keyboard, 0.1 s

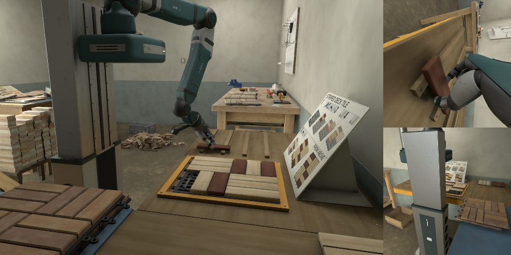R 93 339 1162, 58 81 -13, 22 0 98, 26, tips 15 18 124, 15 74 126, 6 44 68. Base. Camera 366, 0 22 98, 100 0 0

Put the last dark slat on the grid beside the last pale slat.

> r3 s1 x15 thumb 1 1 0 middle 0 0 -1
